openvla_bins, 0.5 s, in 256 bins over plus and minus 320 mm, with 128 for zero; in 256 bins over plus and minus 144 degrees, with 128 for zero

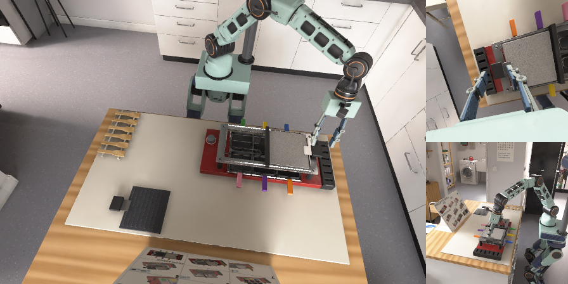R 400 -6 891, -6 76 65, -99 -12 5, 54. Base. Camera 892, 4 -57 -82

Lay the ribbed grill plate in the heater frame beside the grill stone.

128 128 128 128 128 128 99 128 123 128
